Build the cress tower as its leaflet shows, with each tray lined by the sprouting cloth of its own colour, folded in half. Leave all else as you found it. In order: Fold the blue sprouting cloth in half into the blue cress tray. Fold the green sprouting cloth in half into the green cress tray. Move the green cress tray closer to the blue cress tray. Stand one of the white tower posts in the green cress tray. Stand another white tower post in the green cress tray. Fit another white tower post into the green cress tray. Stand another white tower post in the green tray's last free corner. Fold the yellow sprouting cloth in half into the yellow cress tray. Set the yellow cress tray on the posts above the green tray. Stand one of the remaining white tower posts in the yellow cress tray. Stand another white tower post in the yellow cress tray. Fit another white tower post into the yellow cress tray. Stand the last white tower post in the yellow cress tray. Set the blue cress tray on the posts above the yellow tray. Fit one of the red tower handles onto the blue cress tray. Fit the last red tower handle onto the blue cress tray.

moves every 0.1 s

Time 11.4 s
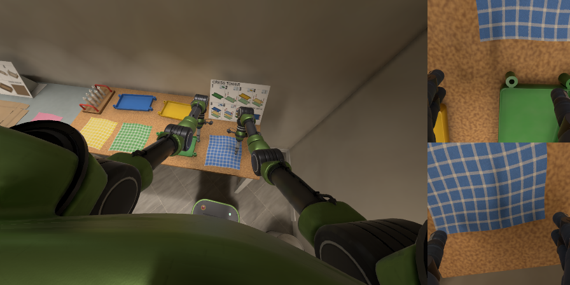C563 R540714360500600500523500597126t500425646i512574647m488574647e550630295 L477714383500600500478500403126t500575645i512426647m488426647e463628321

R500499498t500501500i500499500m500499500 L500499498t500499500i500501500m500501500
R501499499501498500500t500509500i500491500m500491500 L500498499501501500500t500491500i500509500m500509500
R502498501503496500500t500512500i500488500m500488500 L501498500502504500500t500488500i500512500m500512500
R504497503505492499500t500511500i500489500m500489500 L502497502505508500500t500489500i500511500m500511500
R505497505508488499500t500510499i500490499m500490499 L502496504507512500500t500489500i500511500m500511500
R507496506509484498500t500511500i500489500m500489500 L503495505509515500500t500489500i500511500m500511500
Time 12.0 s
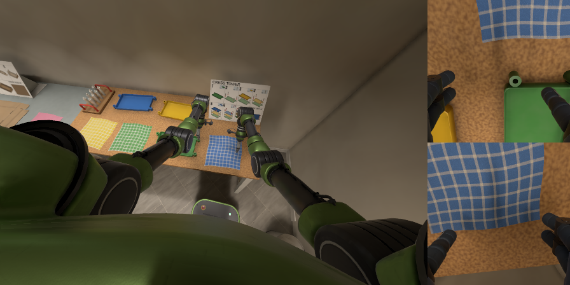C563 R540713361500600504516496599104t500439646i512560647m488560647e550632293 L477713384500600504471504404105t500561646i512440647m488440647e463630319

R507495507511481498500t500511500i500489500m500489500 L503495506511518500500t500489500i500511500m500511500
R508495506512480498500t500512500i500488500m500488500 L503495505511519500500t500489500i500511500m500511500
R508496505512479498500t500511500i500489500m500489500 L502496505512519500500t500489500i500511500m500511500
R508497504511479497500t500511500i500489500m500489500 L501496503510520500500t500489500i500511500m500511500
R507498503507478496500t500511500i500488500m500488500 L500498501508520501500t500489500i500511500m500511500
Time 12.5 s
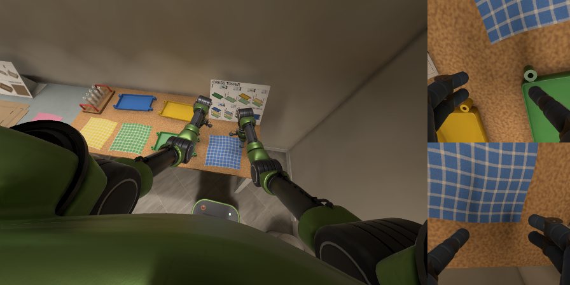C563 R543712365500598520488480597070t500456646i512543647m488543647e550637286 L478712388504598518448517417071t500545646i512457647m488457647e463637310

R506498503505477495500t500501500i500499500m500499500 L500498499506521503500t500497500i500501500m500501500
R506499502503477494500t500511498i500492499m500492499 L500498499505521504500t500490498i500508499m500508499
R506499502503477494500t500504500i500496500m500496500 L500498499504522505500t500496500i500504500m500504500
R506499501502477494500t500505500i500495500m500495500 L500498499503522505500t500495500i500505500m500505500
R506498501502477494500t500511498i500491499m500491499 L500499498503522505500t500491499i500507499m500507499
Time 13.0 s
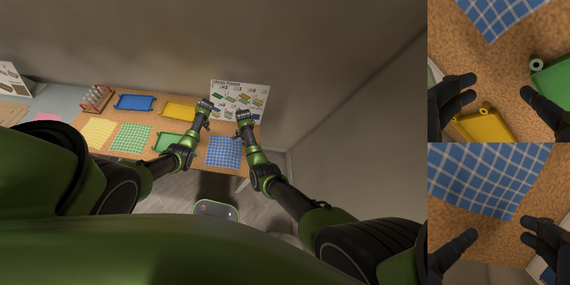C563 R546712366499597525456477587051t500465645i512534647m488534647e549640282 L478712388505597523425519437053t500535645i512465647m488465647e463640304

R506498499502477494500t500501500i500499500m500499500 L501498498503522505500t500480495i500515497m500515497
R505499499502477494500t500498500 L500499498502522505500t500501500i500501500m500501500
R505499499502477494500 L500499499502522505500i500496501m500496501
R505499498501477494500 L500499498501521505500
R505500497499477494500 L500500497500521505500
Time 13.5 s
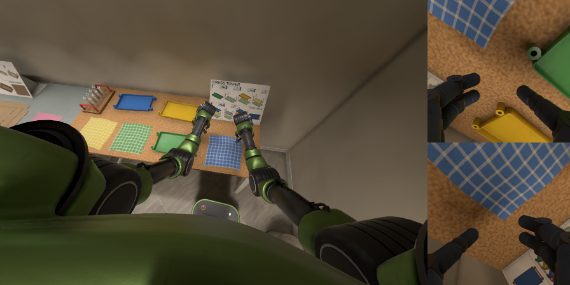C563 R548711367499596527429480568049t500466645i512532647m488532647e548642279 L478711388506597524408515464047t500532645i512468646m488468646e463643300

R504500496498477495500 L500499497500522505500
R504500495497476495500 L500499496499522505500
R504500493497476495500 L500500494499522505500
R504500492497477495500 L501500492498522505500
R504500492497477495500 L501500491499522505500
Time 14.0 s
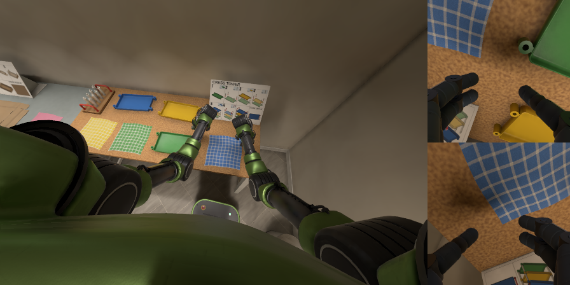C563 R550712365497597522410488541050t500466645i512533647m488533647e548644274 L478712386507598521401508493050t500534645i512467647m488467647e462645295

R504501491497477495500 L501500490498522505500
R503500491497477495500 L501501490498522505500
R503501491497477494500 L501501489498522505500
R502501491497477494500 L501501489499522505500
R502501491497477495500 L502501488499522504500
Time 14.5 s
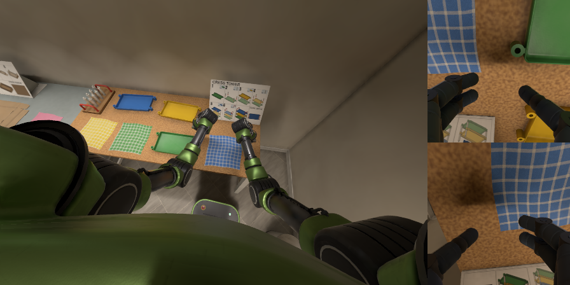C563 R550716363498599517401496511050t500466645i512533647m488533647e547650270 L478715384505599516403501524050t500534645i512467647m488467647e459651290

R501501491497476495500 L502501488499522505500
R501501491497476495500 L502501488498522505500
R500502492498476495500 L502501488498522505500
R500502493498477496500 L503501489498522504500
R499502494498477497500 L503502489498522503500
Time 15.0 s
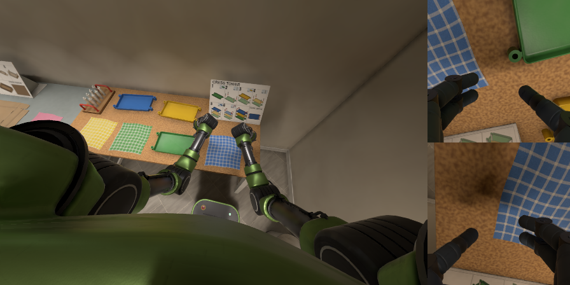C563 R550716360500599513403503477050t500466645i512533647m488533647e548653264 L478716379503599512415496553050t500534645i512467647m488467647e457654284

R498502494498477498500 L504502489499522502500
R498502494498476498500 L505503488499522502500
R498503494498476499500 L506503488499522502500
R497503495498476499500 L507504488498522502500
R497504495498476499500 L508504488498522502500
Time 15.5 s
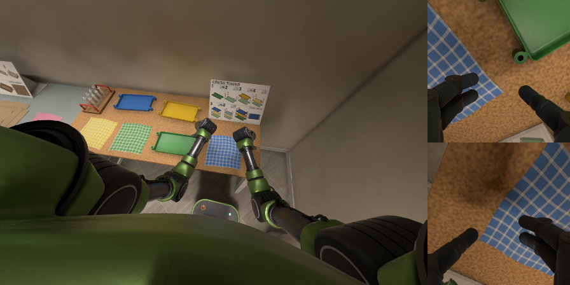C563 R549718358499600509415504447050t500466645i512533647m488533647e549654258 L481718375503600509435495576050t500534645i512467647m488467647e455655278

R496505495498476499500 L509505487498522502500
R496505495498476499500 L510505486498522502500
R495506495498476499500 L511505486498523501500
R495506495498476498500 L511506486498523501500
R494506496499476499500 L513506486499523501500
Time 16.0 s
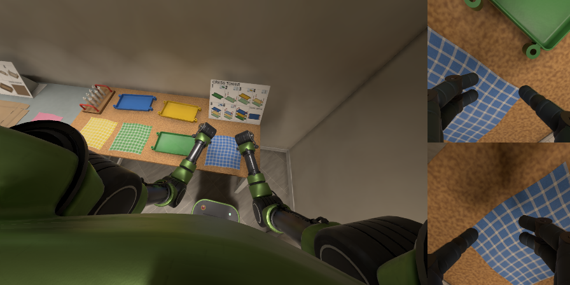C563 R547720356498600505438503422050t500466645i512533647m488533647e550655254 L484720370503600505463497593050t500534645i512467647m488467647e453657273

R494506496499476499500 L514506485499522502500
R493507496498476499500 L515507484498522502500
R493507496498476499500 L515507485498522502500
R494506497499481499500 L512506488498518501500
L507504492
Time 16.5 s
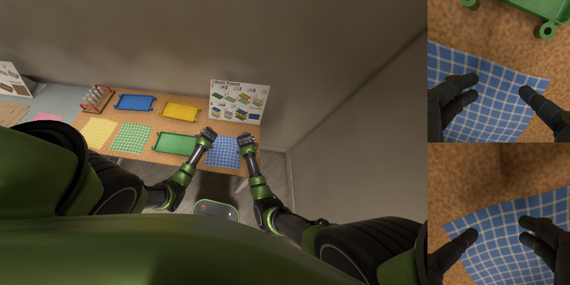C563 R545723355499600502467501406050t500466645i512533647m488533647e551656252 L490723365501600502492499600050t500534645i512467647m488467647e452657270

R498501499500495500500
hold
hold
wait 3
R500499498 L500499498
R500499497
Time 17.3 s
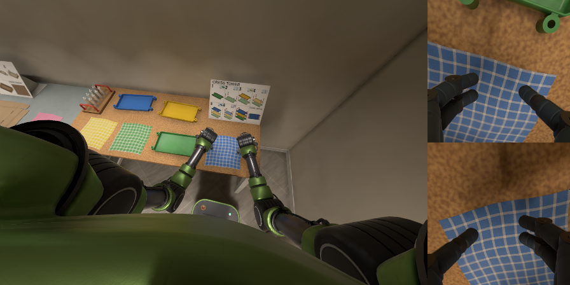C563 R544724355499600502471501404050t500466645i512533647m488533647e551656252 L491723364501600501496499600050t500534645i512467647m488467647e452657269

hold
hold
hold
R499499499500499500500 L500499498500501500500
R497501498499494499500 L504501495500507500500
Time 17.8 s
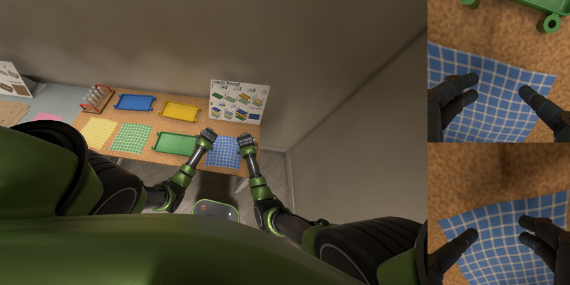C563 R544723354499600502472501404050t500466645i512533647m488533647e551656252 L491723363501600501497499600050t500534645i512467647m488467647e452657269

R495503498499488499500 L508503491499512501500
R495504498499486499500 L510504490499514501500
R495504498499487500500 L509504491499512501500
hold
L503501496
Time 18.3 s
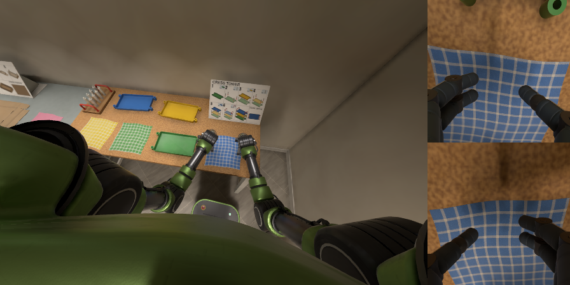C563 R542725354500600500486500401050t500466645i512533647m488533647e551656252 L494725361500600500512500599050t500534645i512467647m488467647e451657268

hold
R500500499500499500500
hold
hold
hold
R500501499 L499501499
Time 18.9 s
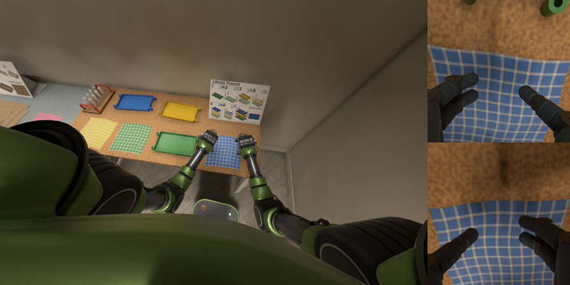C563 R542725354500600500488500401050t500466645i512533647m488533647e551656252 L494725360500600500512500599050t500534645i512467647m488467647e451657267

R500502499 L499503499
R499505499 L499505499
R499507499 L499507499
R499510499 L499510499
R499512499 L499512499
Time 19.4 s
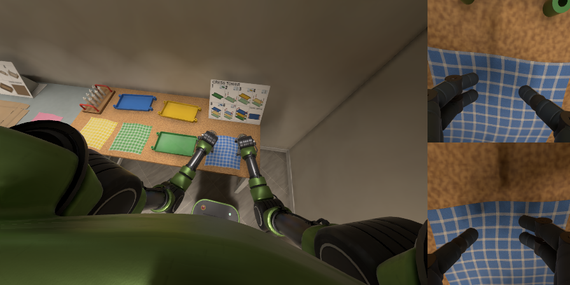C563 R542728354500600500488500401050t500466645i512533647m488533647e551656252 L494728360500600499512501599050t500534645i512467647m488467647e451657268

R498514499 L499514499
R498514499 L499515499
R498515499 L498515500
R498515499 L498515500
R498515499 L498515500
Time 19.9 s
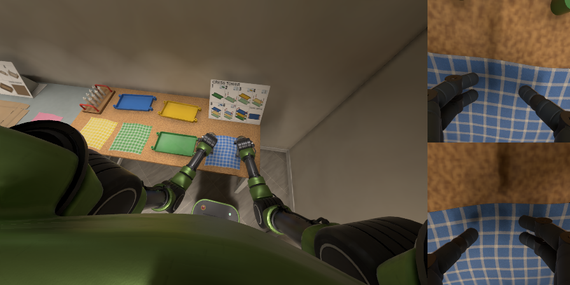C563 R542734354500600500488500401050t500466645i512533647m488533647e551656254 L493733360500600499512501599050t500534645i512467647m488467647e452657269

R498514499 L499514499
R499513499 L499513499
R499511499 L499511499
R499508499 L499509499
R499506499 L499506499
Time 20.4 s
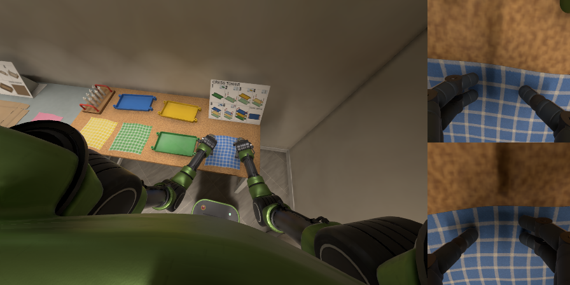C563 R541739354500600500488500401050t500466645i512533647m488533647e551655255 L493739360500600500512500599050t500534645i512467647m488467647e452657270

hold
hold
hold
R500502499499500500500t500504500i500496500m500496500 L499502499499500500500t500496500i500504500m500504500
Rm500495500 Lt500495500i500505500m500505500
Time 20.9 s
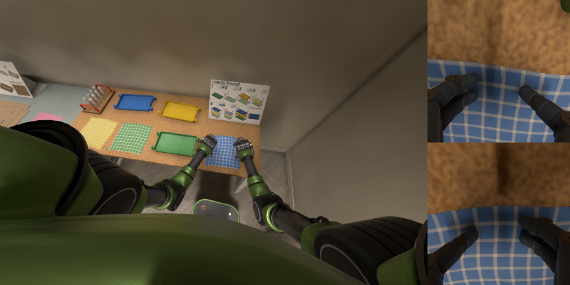C563 R541739354500600499488499401048t500467645i512532646m488532646e550655257 L493739361500600499512501599049t500533645i512467646m488468646e453657271

Rt500504500i500495500 L499501499
R500502499499501500500t500505500m500495500 L499501498499500500500t500499500i500505500m500505500
Rm500495500 Li500505500m500505500
Ri500495500m500495500 Lt500501500i500505500m500505500
Rt500505500i500495500m500495500 Li500505500m500505500
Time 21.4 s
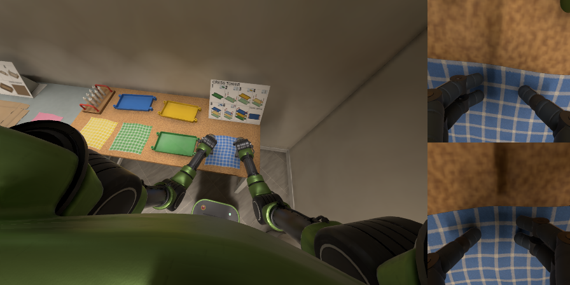C563 R541739355500600499487499401041t500469645i512529647m488526646e550655257 L493739361500600499512501599042t500533645i512473647m488475646e453657271

Ri500495500m500495500 Li500505500m500505500
Ri500495500m500495500 Li500505500m500505500
Rt500505500i500495500m500495500 L500502499i500505500m500505500
R500502498t500505500i500495500m500495500 Li500506500m500505500
Rt500505500i500494500m500495500 Li500503500m500505500
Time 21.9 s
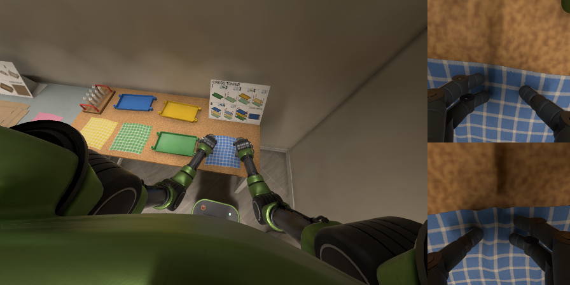C563 R541739355500600499487499401033t500472646i512527647m488519646e550655257 L493739361500600499512501599039t500534645i512474647m488482646e453657271

Rt500505500m500495500 Li500501499m500505500
Rt500506500i500494499m500495500 Lm500505500
Rt500506500i500498499m500495500 Lm500505500
Rt500506499m500495500 Lm500505500
Rt500506500m500495500 Lt500501500i500500501m500505500
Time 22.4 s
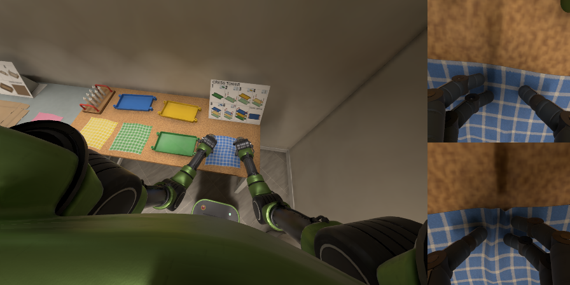C563 R541739355500600499487499401024t500477646i512523646m488513647e550655257 L493739361500600499512501599035t500533645i512475646m488487647e453657271

Rt500506499m500495500 Lm500506499
Rt500506500m500495500 Lt500493499i500504499m500505498
Rt500506499m500495500 Lt500479495i500514496m500515494
Rt500506500m500495500 Lt500468488i500523491m500522488
Rt500506499m500494499 Lt500468486i500525490m500522488
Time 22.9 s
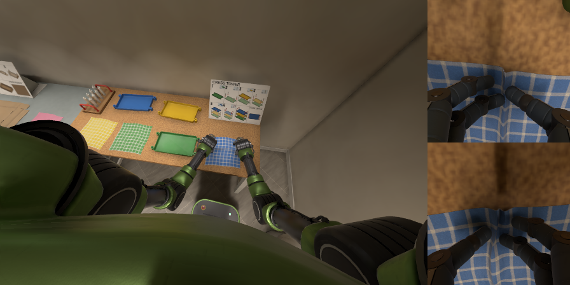C563 R541739355500600499487499401015t500483646i512524646m488507647e550655257 L493740361500600498512502599000t500512639i512491641m488503641e453657271

Rt500506500m500499500 Lt500478490i500519492m500518491
Rt500506499 Lt500485495i500511497m500517493
Rt500505500
Rt500506500 Lt500486494i500511496m500518491
Rt500505500 Lt500485492i500512495m500519490
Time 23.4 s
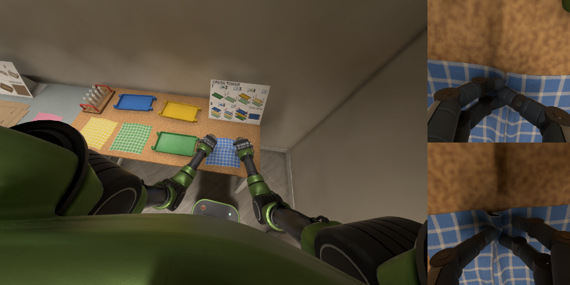C563 R541739355500600498487498401009t500489646i512524646m488506647e550655257 L493739361500600499512501599000t500507639i512498641m488505642e453657271

Rt500506500 Lt500484492
Rt500507499 Lt500483491i500513494
Rt500507499
Rt500503499m500498499 Lt500482491i500513493
Rt500514493i500490498m500488495
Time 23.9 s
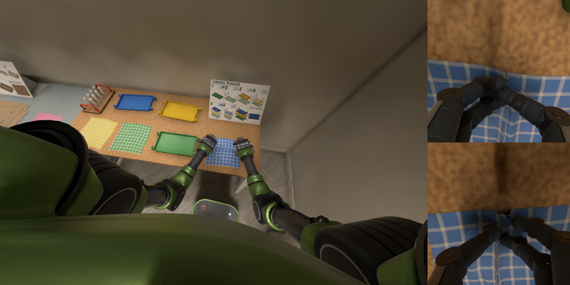C563 R541739355500600499487499401005t500493646i512524646m488507647e550655257 L493739361500600499512501599000t500507640i512499642m488506643e453657271

Rt500525484i500480493m500479489 Lt500482490
Rt500531477i500475490m500473484 L499501499t500482490i500514493
R501500497t500529479m500473485 L499500499i500514492
R501498498i500487494 L499498499
R501495498t500527481 L500495499
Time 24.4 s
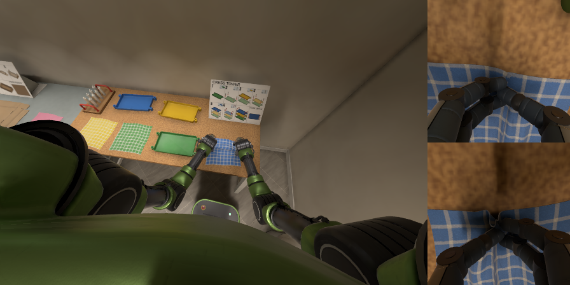C563 R541739354500600498487498401000t500498643i512511643m488506646e551655257 L493739361500600498512502599000t500507640i512501641m488505643e453657271

R501492498501500500500 L500493499t500482490
R500490498 L500490499
R500488498 L499488499501500500500t500482490
R500487499 L499487499
R500488499 L499488499
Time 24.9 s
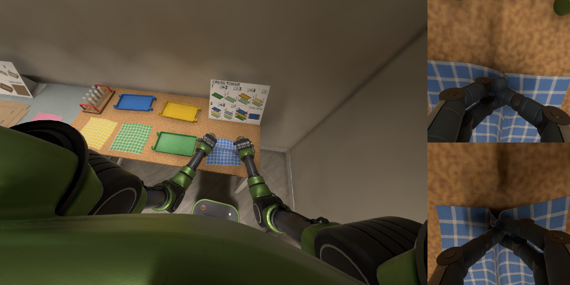C563 R541735354499600499487499401000t500498643i512511643m488506646e551655255 L493735360500600499512501599000t500506640i512502641m488505644e452657269

R500490499501500499500 L500489499
R500491499 L500491499
R500493499 L500493499501500500500
R500495499 L500495499
hold
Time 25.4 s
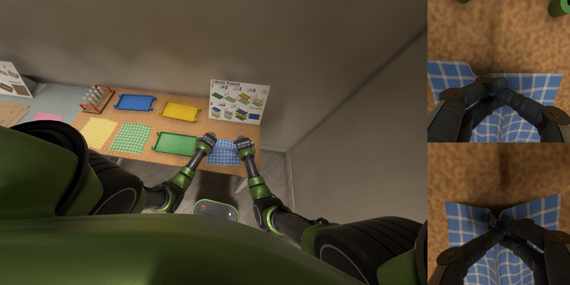C563 R541732354500600500487500401000t500498643i512511643m488506646e551656253 L493732360500600500513500599000t500506640i512502641m488505644e451657268

R500498499
hold
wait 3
R501498499 L500497499
R501496499 L500495499
R501493499 L500492499
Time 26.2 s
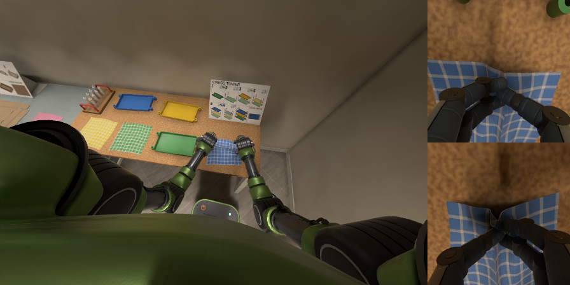C563 R541731354500600500487500401000t500498643i512511643m488506646e551656253 L493731360500600500513500599000t500506640i512502641m488505644e451657268

R500490499 L499491499
R500488499 L499488499
R500485499 L499486499
R500483499 L500483499
R500481499 L499482499
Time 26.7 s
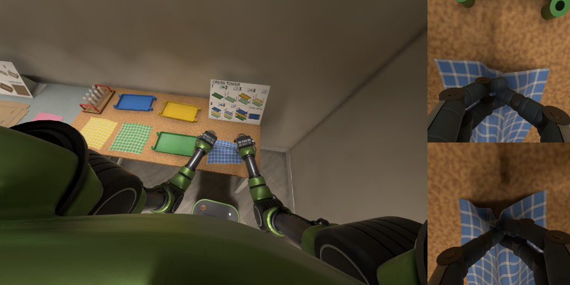C563 R541726354500600500487500401000t500498643i512511643m488506646e551656252 L493726360500600500513500599000t500506640i512502641m488505644e451657267

R500480499 L500480499
R500479499 L499479499
R500479499 L500479499
R500479498 L500478499
R500479499 L500479499
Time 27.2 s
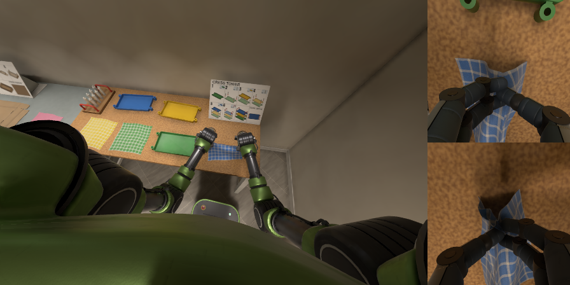C563 R541718354500600500487500401000t500498643i512511643m488506646e551656251 L493718360500600500513500599000t500506640i512502641m488505644e450658266

R500479499 L500479499
R500479499 L500479499
R500479499 L500478500
R500479499 L499478499
R501479499 L499478500
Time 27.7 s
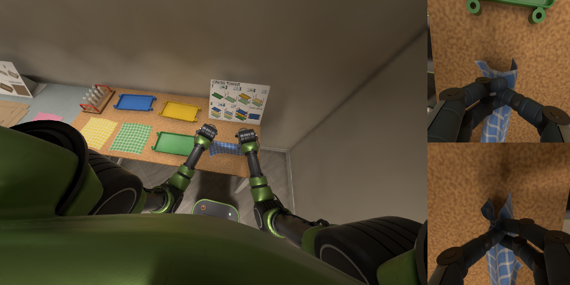C563 R541710354500600500487500401000t500498643i512511643m488506646e551656251 L493710360500600500513500599000t500506640i512502641m488505644e450658266

R501479499 L499479499
R501479499 L500479499
R500479499 L500479499
R500479499 L500479499
R500481499 L500480499
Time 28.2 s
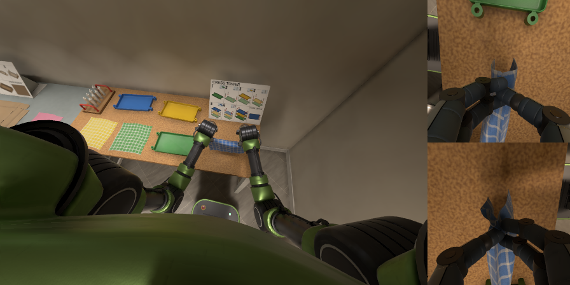C563 R541702354500600500487500401000t500498643i512511643m488506646e551656251 L493702360500600500513500599000t500506640i512502641m488505644e451657267

R500482499 L500483499
R500485499 L500485499
R500487499 L500488499
R500490499 L499489499
R500492499 L499492499
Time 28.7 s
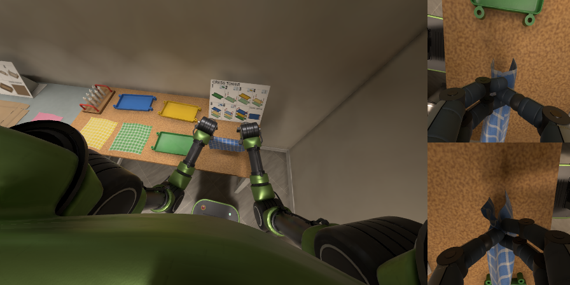C563 R541696354500600500487500401000t500498643i512511643m488506646e551656252 L493696360500600500513500599000t500506640i512502641m488505644e451657268

hold
L500497499
hold
hold
hold
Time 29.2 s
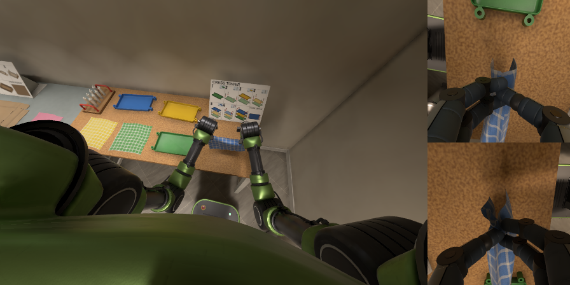C563 R541695354500600500487500401000t500498643i512511643m488506646e551656253 L493695360500600500513500599000t500506640i512502641m488505644e451657268

hold
hold
hold
hold
hold
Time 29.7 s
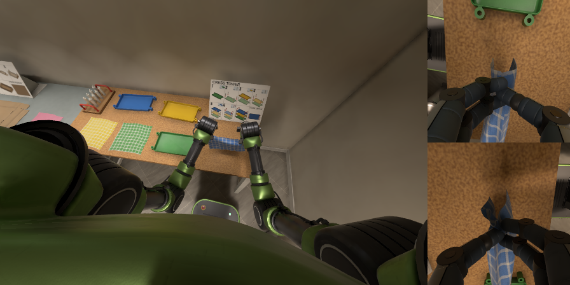C563 R541695354500600500487500401000t500498643i512511643m488506646e551656253 L493695360500600500513500599000t500506640i512502641m488505644e451657268

hold
hold
hold
R501499500 L500499501
R502498501 L502498502
R504497504 L504496505500501500500
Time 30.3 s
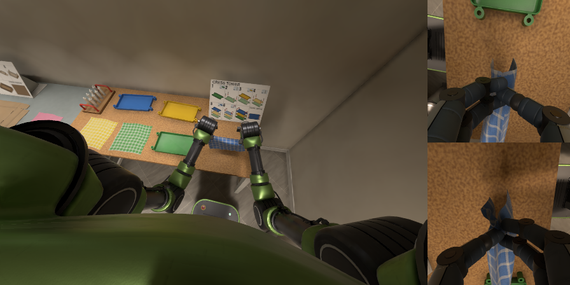C563 R541695354500600500487500401000t500498643i512511643m488506646e551656253 L493695361500600500513500599000t500506640i512502641m488505644e452657268

R506496505500501500500 L505495507
R507495508 L507494510500502500500
R508494509500502500500 L508493512
R510493511500502500500 L510491515500502500500
R511492512500503500500 L511490516500502500500
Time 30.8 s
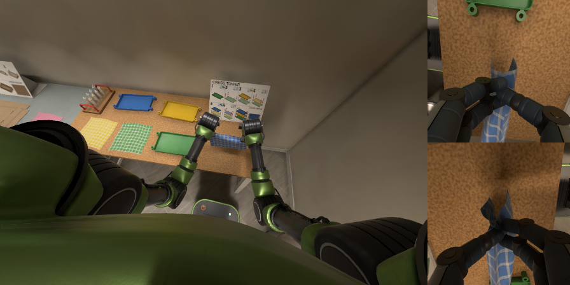C563 R544693358500600500485500401000t500498643i512511643m488506646e551655256 L496692365500600500515500599000t500506640i512502641m488505644e454656273

R512492513 L512490517500503500500
R511492513500503500500 L512489518
R512492514 L512489518500503500500
R512492514500503500500 L512489518
R512491513 L512489518500503500500
